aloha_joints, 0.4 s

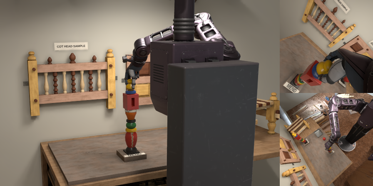R joints 116 23 -125 92 76 -53 78, 596 -63 357, 0 0 -100, 100 -2 0, 35, tips 13 15 105, 20 63 105, 6 62 105, -8 34 52, -17 33 46. Torso joints 859. Base. Camera -898 576 631, 89 -41 -19, -42 -91 0
[2.030, 0.400, -2.184, 1.605, 1.321, -0.919, 1.360, 0.43, 0.013, 0.015, 0.105, 0.020, 0.063, 0.105, 0.006, 0.062, 0.105, -0.008, 0.034, 0.052, -0.017, 0.033, 0.046, 0.859, 0.000, 0.000, 0.000]

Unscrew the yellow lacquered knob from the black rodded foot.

[1.848, 0.567, -1.942, 1.448, 1.802, -0.741, 0.051, 0.26, 0.012, 0.020, 0.104, 0.020, 0.059, 0.104, 0.005, 0.059, 0.104, -0.008, 0.035, 0.048, -0.018, 0.034, 0.044, 0.859, 0.000, 0.000, 0.000]
